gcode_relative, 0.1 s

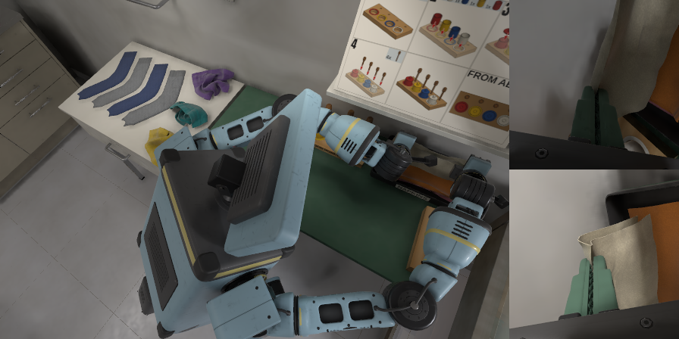R 804 -145 958, 67 42 -61, -51 -33 -79, 2. L 702 10 962, 69 44 -58, -49 -31 -82, 2. Base. Camera 154 -360 1813, 9 51 -85, 91 -40 -15

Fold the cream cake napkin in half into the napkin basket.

T1 G91 G1 X7.5 Y5.0 Z-4.3 A-0.1 B0.2 C0.0 S0.0
T2 G91 G1 X7.4 Y4.3 Z-4.3 A0.0 B0.2 C0.0 S0.0
